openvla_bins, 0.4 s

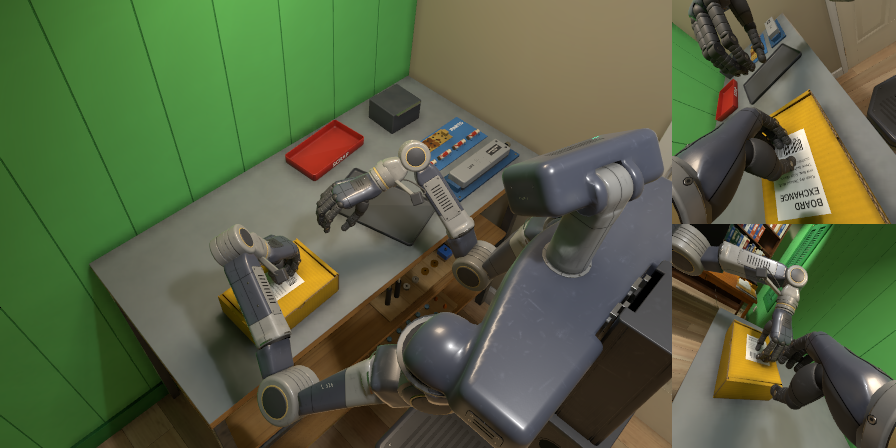R 0 5 1265, -39 71 58, -84 -2 -55, 35, tips 15 22 124, 21 72 125, 4 72 125, -13 72 121, -27 74 109. L -118 118 1282, -1 65 76, -64 58 -50, 19, tips 15 -29 124, 21 -62 125, 4 -63 125, -13 -65 121, -28 -67 110. Base. Camera 1147, -1 -64 -77

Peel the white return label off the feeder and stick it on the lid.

149 115 124 135 158 138 126 128 124 128 128 132 128 128 132 128 128 131 128 128 131 128 128 128 128 128 128 128 52 128 128 128 128 128 128 128 127 129 128 128 128 128 128 128 128 128 128
